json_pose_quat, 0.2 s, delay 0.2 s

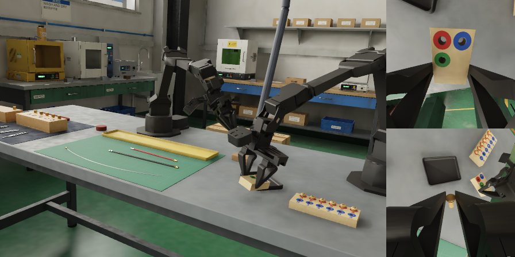R 349 69 972, -1 54 -84, 72 58 37, 13. L 460 189 879, 9 -18 -98, 38 92 -13, 44. Camera 1227 511 1201, -81 -54 -23, -57 82 6
{"right": {"position": [0.349, 0.069, 0.972], "rotation": [0.114, -0.376, -0.883, -0.258], "gripper": 0.013}, "left": {"position": [0.460, 0.189, 0.879], "rotation": [0.059, 0.188, 0.977, -0.080], "gripper": 0.044}}

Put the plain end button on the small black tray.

{"right": {"position": [0.332, 0.084, 0.953], "rotation": [0.062, -0.324, -0.916, -0.227], "gripper": 0.003}, "left": {"position": [0.459, 0.192, 0.874], "rotation": [0.047, 0.322, 0.944, -0.053], "gripper": 0.034}}
